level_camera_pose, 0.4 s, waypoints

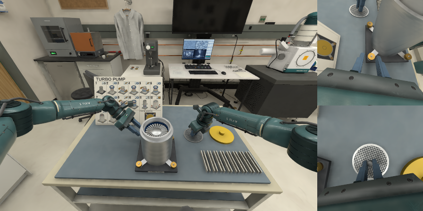R 201 518 474, -13 96 23, 87 0 49, 15. L -99 463 444, 69 71 -15, -23 1 -97, 34. Base. Head 11 34. Camera 548, 0 57 82, 100 0 0
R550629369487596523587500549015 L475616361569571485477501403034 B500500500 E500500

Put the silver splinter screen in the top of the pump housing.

R543595364485596522583500556000
